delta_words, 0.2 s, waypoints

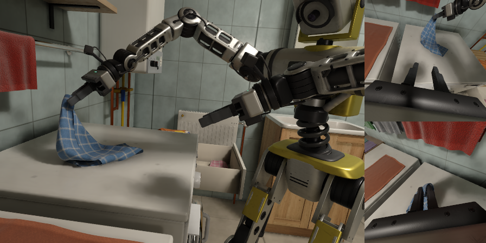R -309 106 643, -60 60 -53, -66 0 75, 10. L 65 103 506, -83 50 25, 29 0 96, 35. Base. Camera 1120, 2 22 98, 100 -8 0

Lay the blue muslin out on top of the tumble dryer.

R left 6 up 3 away 3 tipnear 1 tipleft 1 close 5 L right 0 B500500500
